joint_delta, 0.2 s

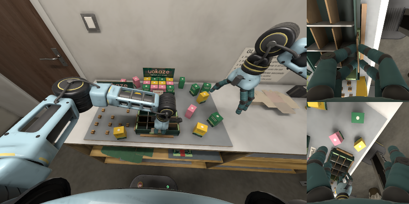R joints 102 67 -84 109 -80 104 14, 434 -292 293, 0 0 -100, -87 -50 0, 112, tips 19 -66 131, 19 66 131, -19 66 131, -19 -66 131. L joints 85 12 -101 102 -100 85 -88, 374 -13 96, 4 10 -99, -100 0 -4, 0, tips 18 6 130, 19 -8 130, -19 -5 131, -19 8 131. Torso joints 717. Base. Head 3 50. Camera 130 3 612, 64 3 -77, 5 -100 0

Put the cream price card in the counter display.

R500499500499500500500500t500500500 L489528503511497473481500t500489494i500516491m500519490r500481490 B500500500
